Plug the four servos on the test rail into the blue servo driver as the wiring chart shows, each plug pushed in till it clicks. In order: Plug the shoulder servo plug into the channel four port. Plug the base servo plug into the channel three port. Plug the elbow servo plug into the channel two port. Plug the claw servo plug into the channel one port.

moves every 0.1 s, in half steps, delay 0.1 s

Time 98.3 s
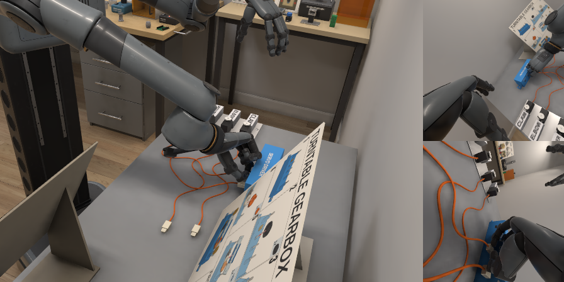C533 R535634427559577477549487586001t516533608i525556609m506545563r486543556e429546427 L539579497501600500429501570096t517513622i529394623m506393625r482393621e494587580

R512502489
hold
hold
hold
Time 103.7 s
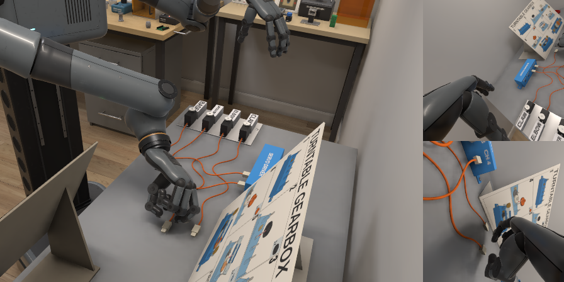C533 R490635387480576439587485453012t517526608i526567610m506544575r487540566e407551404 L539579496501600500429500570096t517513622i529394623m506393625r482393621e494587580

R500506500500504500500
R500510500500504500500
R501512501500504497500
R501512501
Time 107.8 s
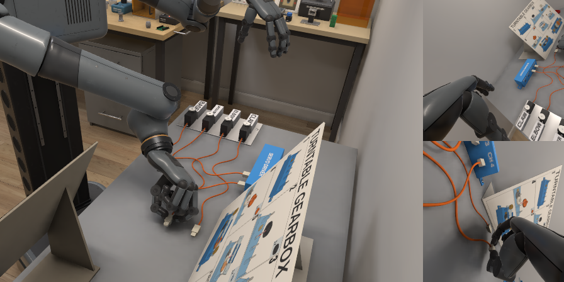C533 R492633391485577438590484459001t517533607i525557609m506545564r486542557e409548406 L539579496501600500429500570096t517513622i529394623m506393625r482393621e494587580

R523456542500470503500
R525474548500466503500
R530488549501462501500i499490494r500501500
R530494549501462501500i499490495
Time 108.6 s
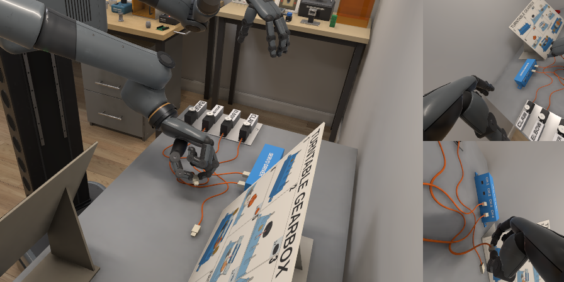C533 R505627411516577438599487509001t517533607i525557609m506545564r486543556e408539406 L539579496501600500429500570096t517513622i529394623m506393625r482393621e494587580

R528496548501462501500t503512494i499487492
R528496548501462501500t503515493i499485490
R530494549501462501500t503517492i499484489
R530494549500462500500t504519490i499482487
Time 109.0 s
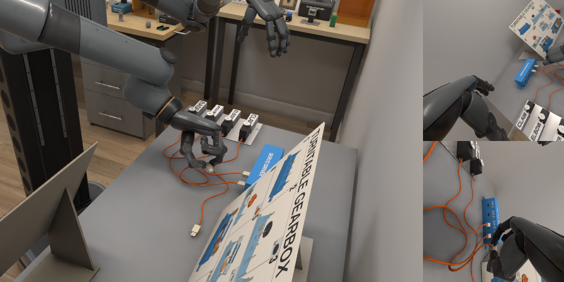C533 R512626422532577445592488537001t517533607i525557609m506545564r486543556e410537408 L539579496501600500429500570096t517513622i529394623m506393625r482393621e494587580

R530494546500462500500t504520489i499481486
R530496546501462501500
R530494546501462501500
R530498546500462503500
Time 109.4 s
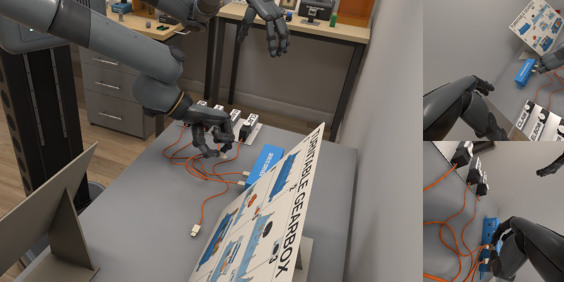C533 R520625434547578458576489564001t517533607i525557609m506545564r486543556e415533412 L539579496501600500429500570096t517513622i529394623m506393625r482393621e494587580

R533506538500462503500
R539516527501464501500
R539528510501468501500
R537538496501474501500
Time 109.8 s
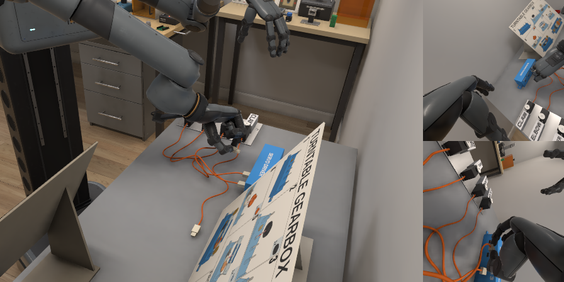C533 R527628439554578469559490580001t517534607i525557609m506545564r486543556e425532423 L539579497501600500429500570096t517513622i529394623m506393625r482393621e494587580

R530536488501482501500
R522526491500488500500
R511512495
R501504499500498500500t504519489
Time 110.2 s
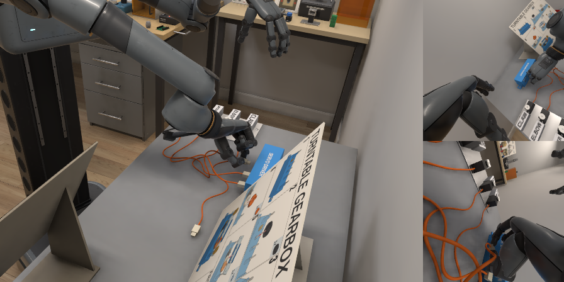C533 R533634438557579475551490586001t517534607i525557609m506545564r486543556e429539428 L539579496501600500429500570096t517513622i529394623m506393625r482393621e494587580

Rt503515492i499485489m500500499r500500499
Rt502510495i499489493m500501498
R500500500t501508496i499490494m500500499
hold
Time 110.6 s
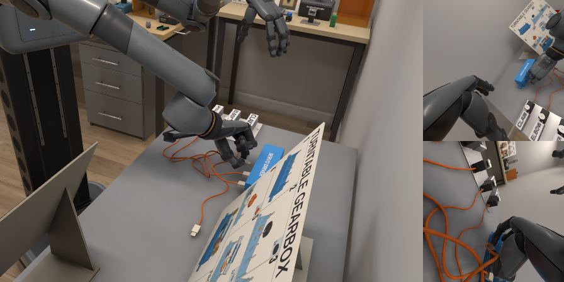C533 R533634438557579476550490586001t517533607i525557609m506545562r486543556e429539428 L539579496501600500429500570096t517513622i529394623m506393625r482393621e494587580

Rt502509496m500500501
hold
hold
R507502499502498496500
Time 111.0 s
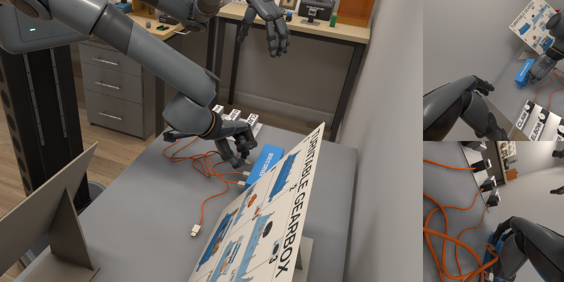C533 R533634438557578476550490586001t517533607i525556609m506545563r486543556e429539428 L539579496501600500429500570096t517513622i529394623m506393625r482393621e494587580

R514504495503494492500
R516504493503492492500
R513502493503494494500
hold
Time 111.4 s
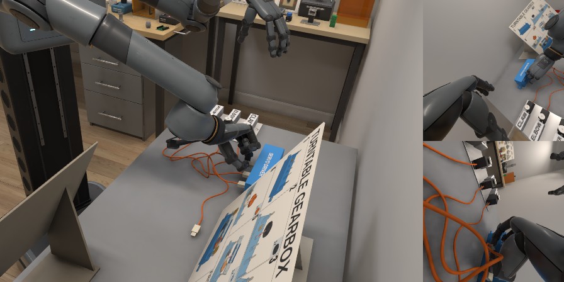C533 R536635437562576480546486588001t517533607i525556609m506545563r486543556e429545428 L539579496501600500429500570096t517513622i529394623m506393625r482393621e494587580

R501500499
hold
hold
hold
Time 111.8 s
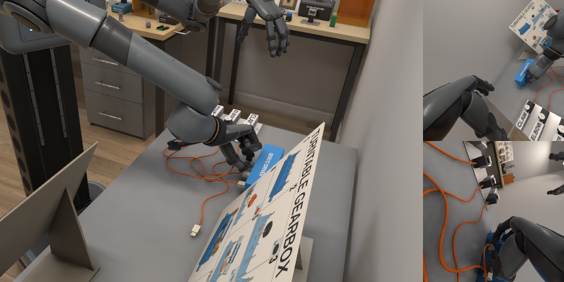C533 R536635437562576480546486588001t517533607i525556609m506545563r486543556e429545428 L539579496501600500429500570096t517513622i529394623m506393625r482393621e494587580

hold
R504500499
hold
R506502497t502510496i499489493r500500501
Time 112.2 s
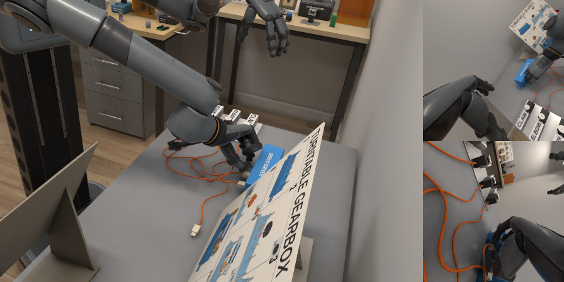C533 R536635437562576480546486588001t517533607i525556609m506545563r486543556e429546428 L539579496501600500429500570096t517513622i529394623m506393625r482393621e494587580

R507502496t502512495i499487492
R509500495t502515493i499486490
Rt503517492i499484489
R506500495t503519491i499482488
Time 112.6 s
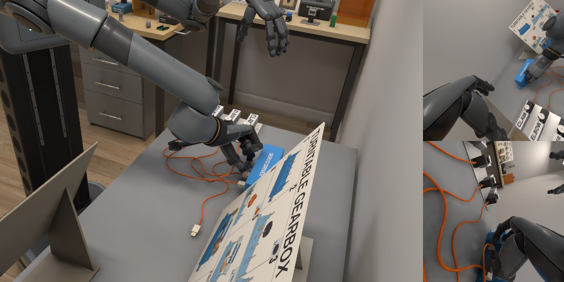C533 R536635437562576480546486588001t517533607i525556609m506545563r486543556e430546429 L539579497501600500429500570096t517513622i529394623m506393625r482393621e494587580

Rt503520490i498481487
Ri499481486
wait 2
R503500497
R499500501
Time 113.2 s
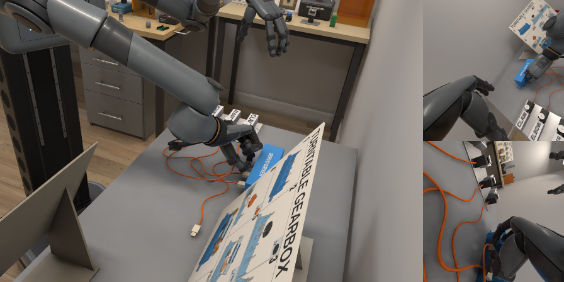C533 R536635437562576480546486588001t517533607i525556609m506545563r486543556e429546428 L539579497501600500429500570096t517513622i529394623m506393625r482393621e494587580

R496502501
Rt504518491i499483487
R497498500t503514493i499486490m500500499r500500499
R497498500t502509496i499490493
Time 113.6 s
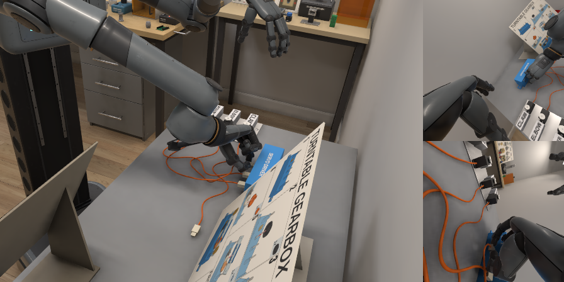C533 R536635437562576480546486588001t517533607i525556609m506545563r486543556e429545427 L539579496501600500429500570096t517513622i529394623m506393625r482393621e494587580

R499498499i499491494
hold
Rm500500501
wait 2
R501500499
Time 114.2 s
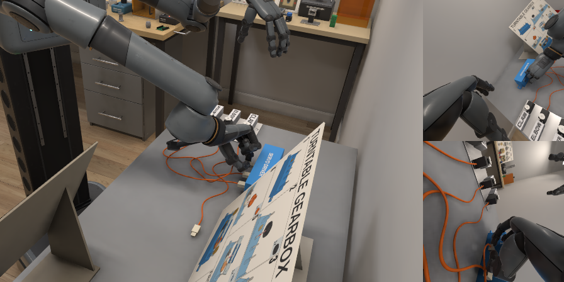C533 R536634437562576480546486588001t517533607i525556609m506545563r486543556e429545427 L539579496501600500429500570096t517513622i529394623m506393625r482393621e494587580

R503500497
R506500497
R509498497
R507498496t502510496i499490493r500500501
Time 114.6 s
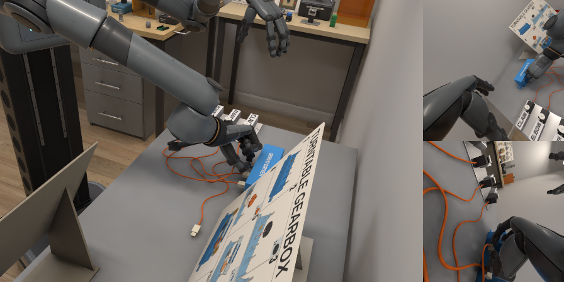C533 R536634436562576480546486588001t517533607i525556608m506545563r486543556e429546428 L539579496501600500429500570096t517513622i529394623m506393625r482393621e494587580

Rt502512495i499488492
R504500496t503514494i499486491
Rt503516492i499485489
R506500495t504518491i499483488
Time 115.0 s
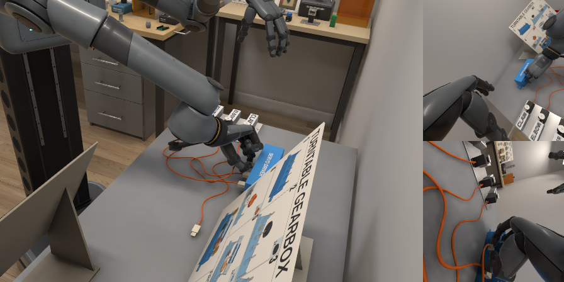C533 R536634436562576480546486588001t517533608i525556608m506545563r486543556e429546428 L539579496501600500429500570096t517513622i529394623m506393625r482393621e494587580

Rt504520490i499482487
hold
Rt504520489
Ri499482488
R510500493497500500500
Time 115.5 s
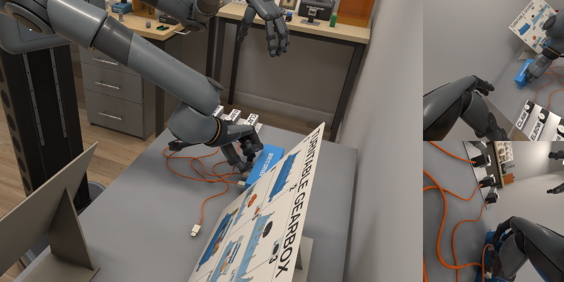C533 R536634436562576480546486588001t517533608i525556608m506545563r486543556e430546428 L539579497501600500429500570096t517513622i529394623m506393625r482393621e494587580

R510500490
R512500489497502500500
R513502488497502500500
hold
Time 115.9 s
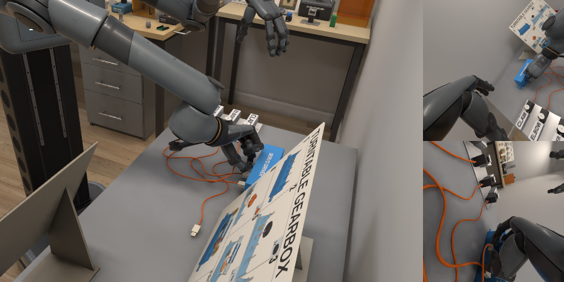C533 R537634436561576480545487588001t517533607i525556608m506545563r486543556e430546430 L538579497501600500429501570096t517513622i529394623m506393625r482393621e494587580

R513502488503500497500
R513500488506500497500
R515500486506502497500
R513500488500502497500
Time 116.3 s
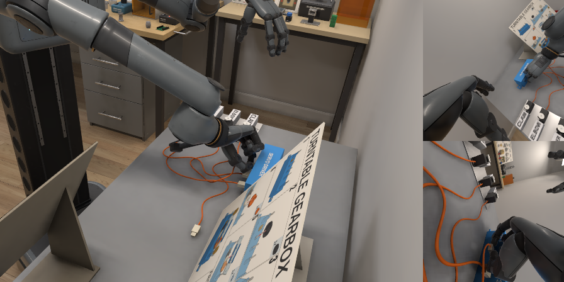C533 R537634436562576482545484588001t517533607i525556608m506545563r486543556e430548429 L538579497501600500429501570096t517513622i529394623m506393625r482393621e494587580

R513502488494502500500 L504502499
hold
R515500489
hold
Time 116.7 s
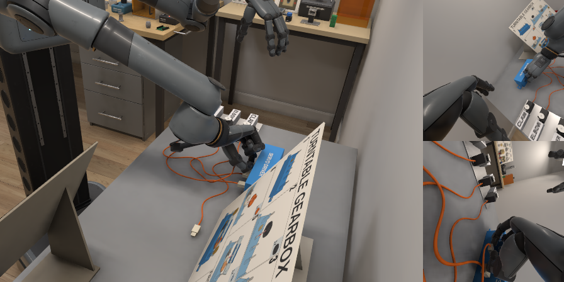C533 R538634436562576481545486588001t517533607i525556608m506545563r486543556e430547430 L538579497501600500429501570096t517513622i529394623m506393625r482393621e494587580

R515500489
hold
R512502489
hold
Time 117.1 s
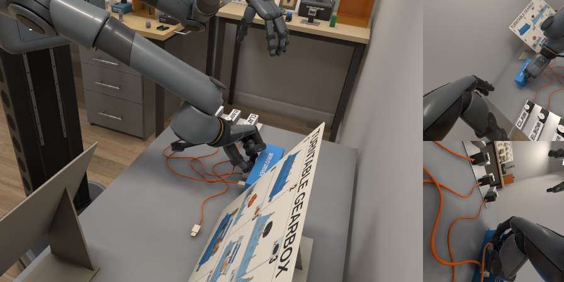C533 R538634436562576481545486588001t516533607i525556608m506545563r486543556e430547430 L538579497501600500429501570096t517513622i529394623m506393625r482393621e494587580

hold
R507502493
R504500496
R497500500
R490500504
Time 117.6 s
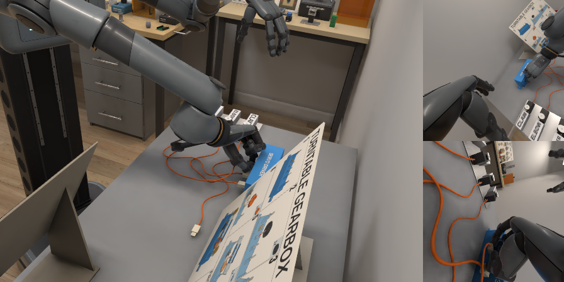C533 R538634436562576480545486588001t516533608i525556609m506545563r486543556e430546429 L539579497501600500429500570096t517513622i529394623m506393625r482393621e494587580

R481500509t504519489i499483488
R474498510
R483498505t504516491i499486491r500500499
R494500503t503511494i499490494m500500499
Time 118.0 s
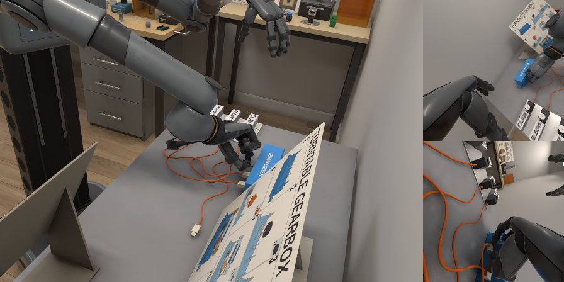C533 R534634437562576480546486588001t516533608i525556609m506545563r486543556e428544425 L539579496501600500429500570096t517513622i529394623m506393625r482393621e495587580

Rt503509495i500492495
hold
Rm500500501
hold
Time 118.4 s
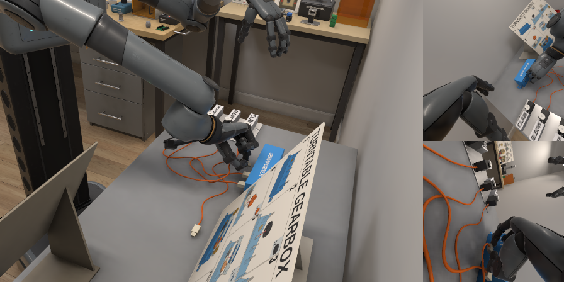C533 R534634437562576480545486588001t516533608i525556609m506545562r486543556e428544425 L539579496501600500429500570096t517513622i529394623m506393625r482393621e495587580

hold
hold
R500500500497502500500
R500500500494504497500
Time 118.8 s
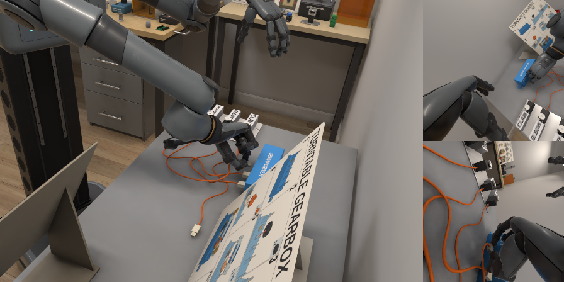C533 R534634437562576479546487588001t516533608i525556609m506546563r486543556e428543425 L539579496501600500429500570096t517513622i529394623m506393625r482393621e494587580

R501500501492508494500
R500500503492510494500
R499500501493508496500
R500498500493506496500
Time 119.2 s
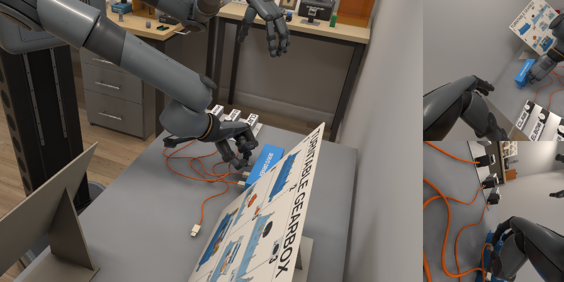C533 R534634437563572471551490586001t516533608i525556609m506546563r486543556e426544423 L539579496501600500429500570096t517513622i529394623m506393625r482393621e494587580

R500498500494504497500
hold
R500500500499502499500
hold
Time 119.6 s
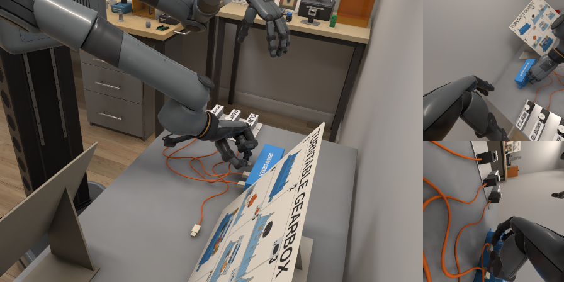C533 R534634437564570468552491585001t516533608i525556609m506546563r486543556e425544422 L539579496501600500429500570096t517513622i529394623m506393625r482393621e494587580

R500500500499502499500
hold
hold
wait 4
R509500497500502497500
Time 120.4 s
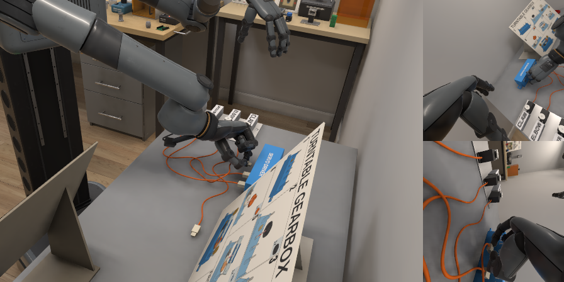C533 R534634437564569467553491584001t516533608i525556609m506546563r486543556e425545421 L539579496501600500429500570096t517513622i529394623m506393625r482393621e494587580

R517502495502502496500
R516502496502500496500
R509502497
R504500499500500497500
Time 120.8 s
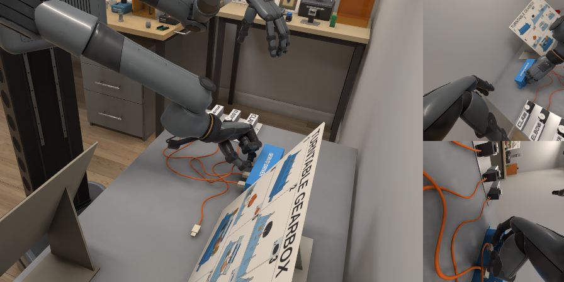C533 R537634436565568467553490584001t517533608i525556608m506546563r486543556e426548423 L539579496501600500429500570096t517513622i529394623m506393625r482393621e494587580

hold
hold
hold
Rt502510495r500500501
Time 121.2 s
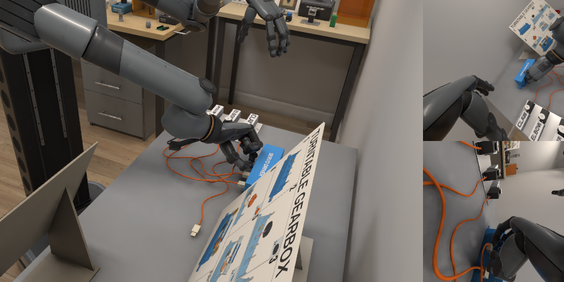C533 R537634436566567467553489584001t517533608i525555608m506546563r486543556e425548422 L539579496501600500429500570096t517513622i529394623m506393625r482393621e494587580

R501500499
R503502497
R504502499
R506502497t502511494
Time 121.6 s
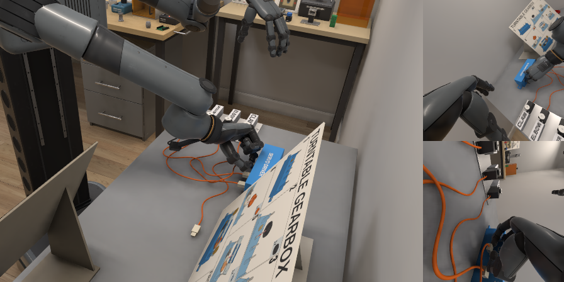C533 R538634436566567467553489584001t517532608i525555608m506546563r486543556e426549423 L539579496501600500429500570096t517513622i529394623m506393625r482393621e494587580

R507502496t502513493i499490495
Rt503516492i499489494
R504502496t503518490i499487492
R504502496t504520489i499485491
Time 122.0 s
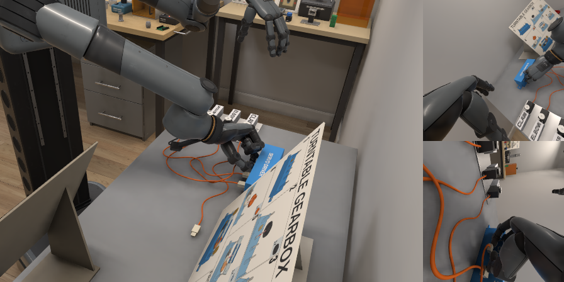C533 R538634436566567467553489584001t516533608i525555608m506546563r486543556e426549423 L539579497501600500429500570096t517513622i529394623m506393625r482393621e494587580

Rt505521488i499484490
hold
Rt506522487
hold
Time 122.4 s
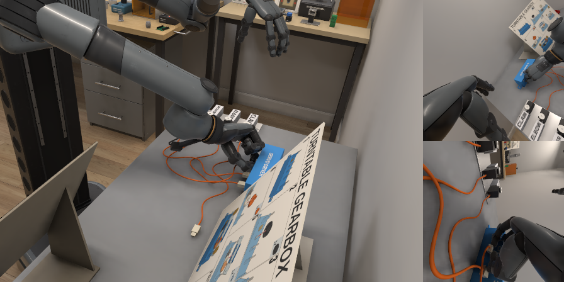C533 R538634436566567467553489584001t515532608i525554607m506546563r486543556e426549423 L539579497501600500429500570096t517513622i529394623m506393625r482393621e494587580

hold
R506502495499500501500t505521487i499484489
R509502492
R512500492496500501500
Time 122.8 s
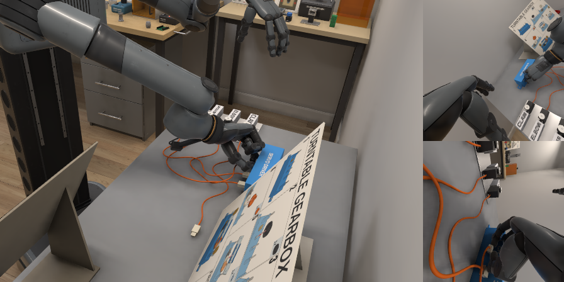C533 R538634436566568467553490584001t515532608i525554607m506546563r486543556e427548424 L539579497501600500429501570096t517513622i529394623m506393625r482393621e494587580

R512500489
hold
R512498486501500499500
R512498483506500497500
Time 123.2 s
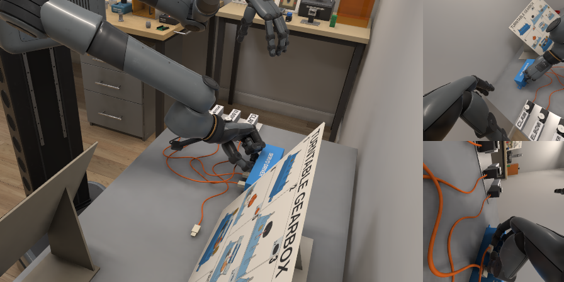C533 R539634436566568467553490584001t516532608i525554606m506546563r486543556e427548425 L538579497501600500429501570096t517513622i529394623m506393625r482393621e494587580

R512498483507502496500
R513498485503502497500
R513500485497502500500
R515500486494500500500
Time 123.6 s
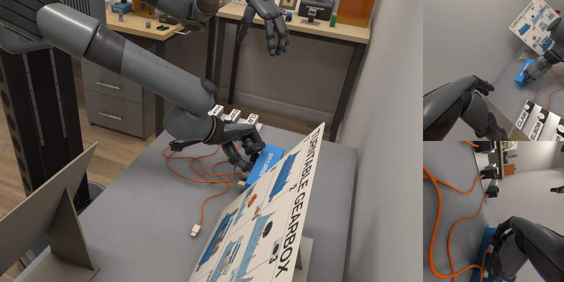C533 R539634436566568468553488584001t516532608i525554606m506546563r486543556e427549424 L538579497501600500429501570096t517513622i529394623m506393625r482393621e494587580

hold
hold
hold
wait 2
R516500485497502500500
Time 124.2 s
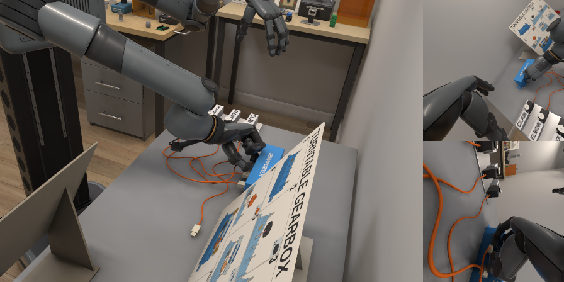C533 R539634436566567467553489584001t516532608i525554606m506546563r486543556e427549424 L538579497501600500429501570096t517513622i529394623m506393625r482393621e494587580

R516500485494502503500
R516500485491500503500
R518500484493500501500
R518498484497502500500
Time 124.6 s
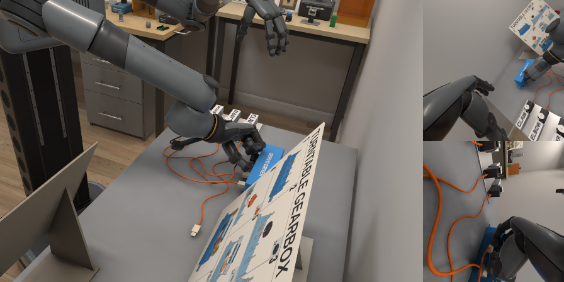C533 R539634435565567464553493584002t517531608i525554605m506546563r486543556e428547426 L538578497501600500429501570096t517513622i529394623m506393625r482393621e495587580

R516498482506502497500
R516500482510500496500
R516500482511500495500
R516500482507500496500
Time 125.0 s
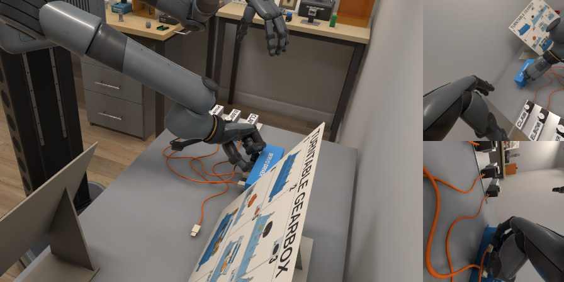C533 R539633435567568469553485583002t517531608i525554605m506546563r486543556e427550424 L538578497501600500429501570096t517513622i529394623m506393625r482393621e494587580

R516502482499500499500
R516502482493500501500
hold
R518502484496502501500
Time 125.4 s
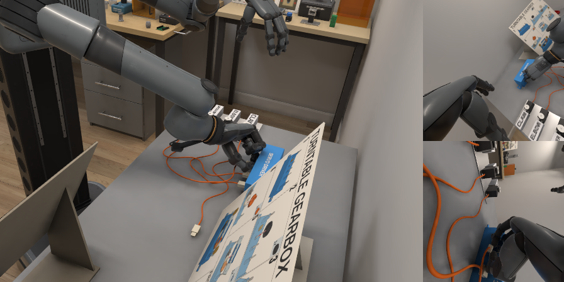C533 R539633435566567468553488584002t517531608i525554605m506546563r486543556e427549424 L538578497501600500429501570096t517513622i529394623m506393625r482393621e494587580

hold
Ri499485492
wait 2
R510500488
R504500493
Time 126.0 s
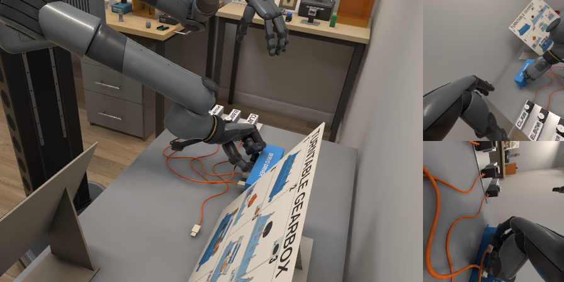C533 R539633435566567467554489584002t517531608i525553605m506546563r486543556e427549424 L538578497501600500429501570096t517513622i529394623m506393625r482393621e494587580

R499500499
R490498504
R481498506
R478498509t505520488i499493498
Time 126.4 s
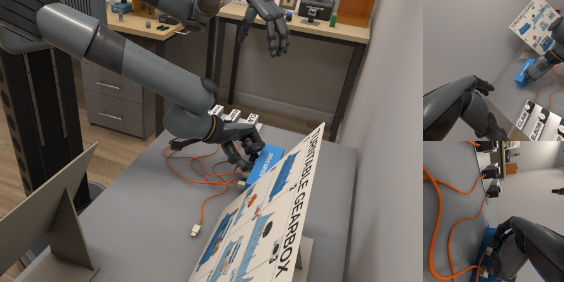C533 R538633436566567466554489584000t515537607i524545600m506546563r486543556e425548421 L539579496501600500429500570096t517513622i529394623m506393625r482393621e495587580

R484500507t506514493i500496503
R494500503t507515492i500495501
Rt508518489i499492498
Rt506512495i500499503m500499501
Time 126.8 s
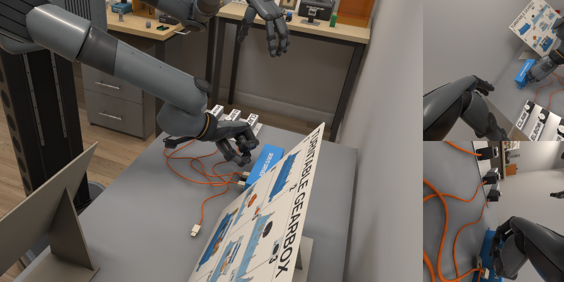C533 R535633437566567466554489584000t513540607i524543601m506546563r486543556e423548419 L539579496501600500429500570096t517513622i529394623m506393625r482393621e494587580

Rt505507498i500503505m500499503r500499502
Rt505501500i501507507m500499505r500498504
Rt505502499m500499506r500498506
Rt505502499m500499506r500499506
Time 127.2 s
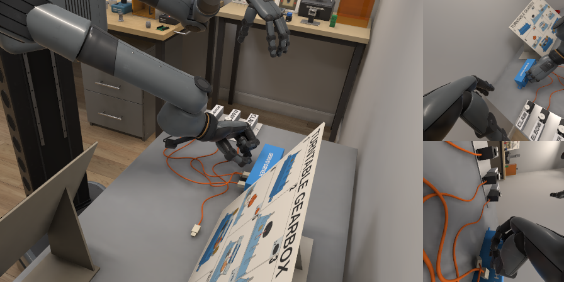C533 R535633437566567467554489584000t512540609i524545604m506544569r487541561e423548419 L539579496501600500429500570096t517513622i529394623m506393625r482393621e494587580

Rm500500505r500499505
hold
Rm500500502r500500502
hold
Rm500500501r500500501
hold
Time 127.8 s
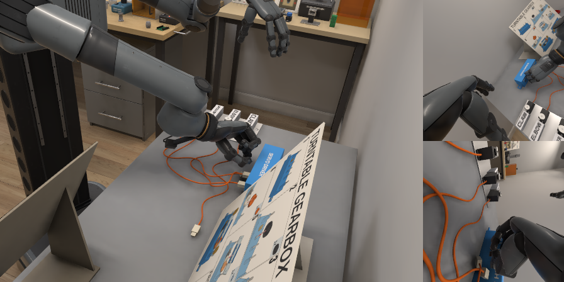C533 R535633437566567467554489584000t513540609i524546604m506544574r487540566e423548419 L539579496501600500429500570096t517513622i529394623m506393625r482393621e494587580

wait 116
R486484505503508500500t505501498i501506504
R474470510506516500500t505497499i501510505
R471470508510524502500t504493499i501514505
R474478502511530503500t503492500i501511502
